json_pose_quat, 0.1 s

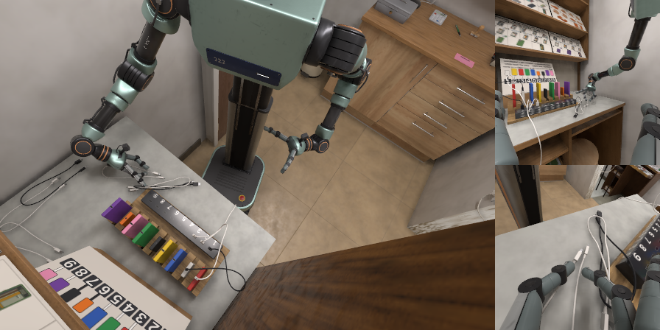R 385 -299 907, -20 72 -67, 79 52 33, 52, tips 0 -12 146, 12 102 129, -12 12 147. L 165 169 1046, 56 -80 20, -81 -58 -5, 126, tips 0 96 132, 12 -103 128, -12 -103 128. Base. Camera 667 132 1848, -44 -3 -90, -32 94 12
{"right": {"position": [0.385, -0.299, 0.907], "rotation": [0.259, -0.377, -0.833, -0.312], "gripper": 0.052, "thumb": [0.000, -0.012, 0.146], "index": [0.012, 0.102, 0.129], "middle": [-0.012, 0.012, 0.147]}, "left": {"position": [0.165, 0.169, 1.046], "rotation": [0.342, 0.553, -0.306, 0.695], "gripper": 0.126, "thumb": [0.000, 0.096, 0.132], "index": [0.012, -0.103, 0.128], "middle": [-0.012, -0.103, 0.128]}, "base": [0.000, 0.000, 0.000]}

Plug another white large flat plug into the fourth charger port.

{"right": {"position": [0.383, -0.299, 0.904], "gripper": 0.053, "index": [0.012, 0.104, 0.127], "middle": [-0.012, 0.011, 0.147]}}
